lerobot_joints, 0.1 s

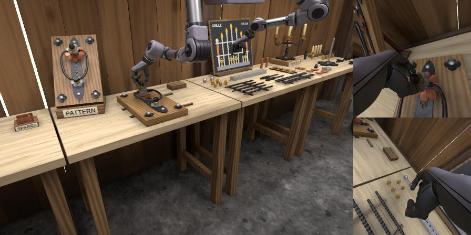R joints -54 40 140 19 -43 6, 230 -301 1033, 0 0 -100, 90 43 0, 14, tips 16 26 108, 23 66 110, 5 43 74, -11 40 66, -27 38 59. L joints -27 7 113 -21 -58 49, 316 362 948, 1 1 -100, -80 -61 -1, 32, tips 15 -23 124, 23 -70 125, 5 -70 126, -11 -40 66, -27 -38 59. Torso joints 663. Base. Camera -871 847 1323, 77 -46 -43, -53 -85 -3
{"right_j1.pos": -53.8, "right_j2.pos": 39.7, "right_j3.pos": 139.7, "right_j4.pos": 18.6, "right_j5.pos": -42.9, "right_j6.pos": 6.5, "right_grip.pos": 14, "right_thumb_x.pos": 15.6, "right_thumb_y.pos": 26.0, "right_thumb_z.pos": 108.5, "right_index_x.pos": 22.6, "right_index_y.pos": 66.2, "right_index_z.pos": 110.1, "right_middle_x.pos": 5.0, "right_middle_y.pos": 43.3, "right_middle_z.pos": 74.1, "right_ring_x.pos": -11.3, "right_ring_y.pos": 39.9, "right_ring_z.pos": 65.6, "right_little_x.pos": -27.1, "right_little_y.pos": 37.7, "right_little_z.pos": 59.3, "left_j1.pos": -26.9, "left_j2.pos": 7.0, "left_j3.pos": 112.6, "left_j4.pos": -21.5, "left_j5.pos": -58.2, "left_j6.pos": 49.0, "left_grip.pos": 33, "left_thumb_x.pos": 14.6, "left_thumb_y.pos": -23.3, "left_thumb_z.pos": 124.3, "left_index_x.pos": 22.5, "left_index_y.pos": -70.0, "left_index_z.pos": 125.2, "left_middle_x.pos": 5.0, "left_middle_y.pos": -70.2, "left_middle_z.pos": 125.6, "left_ring_x.pos": -11.3, "left_ring_y.pos": -40.3, "left_ring_z.pos": 65.9, "left_little_x.pos": -27.1, "left_little_y.pos": -37.6, "left_little_z.pos": 59.3, "t1.pos": 663.3, "forward.pos": 0.0, "left.pos": 0.0, "turn_left.pos": 0.0}

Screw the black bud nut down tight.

{"right_j1.pos": -53.8, "right_j2.pos": 39.8, "right_j3.pos": 139.7, "right_j4.pos": 18.8, "right_j5.pos": -42.9, "right_j6.pos": 6.5, "right_grip.pos": 14, "right_thumb_x.pos": 15.5, "right_thumb_y.pos": 25.6, "right_thumb_z.pos": 108.2, "right_index_x.pos": 23.1, "right_index_y.pos": 66.2, "right_index_z.pos": 110.1, "right_middle_x.pos": 5.0, "right_middle_y.pos": 43.3, "right_middle_z.pos": 74.2, "right_ring_x.pos": -11.5, "right_ring_y.pos": 39.9, "right_ring_z.pos": 65.7, "right_little_x.pos": -27.1, "right_little_y.pos": 37.7, "right_little_z.pos": 59.3, "left_j1.pos": -19.7, "left_j2.pos": -1.2, "left_j3.pos": 106.5, "left_j4.pos": -37.9, "left_j5.pos": -72.9, "left_j6.pos": 72.6, "left_grip.pos": 33, "left_thumb_x.pos": 14.6, "left_thumb_y.pos": -23.2, "left_thumb_z.pos": 124.4, "left_index_x.pos": 22.3, "left_index_y.pos": -70.6, "left_index_z.pos": 125.8, "left_middle_x.pos": 5.0, "left_middle_y.pos": -70.1, "left_middle_z.pos": 125.6, "left_ring_x.pos": -11.5, "left_ring_y.pos": -40.3, "left_ring_z.pos": 66.1, "left_little_x.pos": -27.4, "left_little_y.pos": -38.1, "left_little_z.pos": 59.2, "t1.pos": 663.3, "forward.pos": 0.0, "left.pos": 0.0, "turn_left.pos": 0.0}
